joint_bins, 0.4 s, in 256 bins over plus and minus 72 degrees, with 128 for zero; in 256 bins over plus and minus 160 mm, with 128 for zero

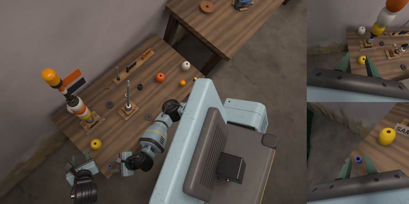R joints 83 0 -82 101 11 -77 -124, 465 170 676, 57 42 -70, 59 -81 0, 38. L joints 108 57 -72 116 64 -56 -152, 600 197 825, 58 -39 -71, -56 -83 0, 45. Torso joints 258. Base. Camera 406 117 1698, 4 -33 -94, -87 -48 13

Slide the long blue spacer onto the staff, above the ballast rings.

127 127 127 124 127 131 128 87 128 128 128 128 128 128 128 105 128 128 128 128
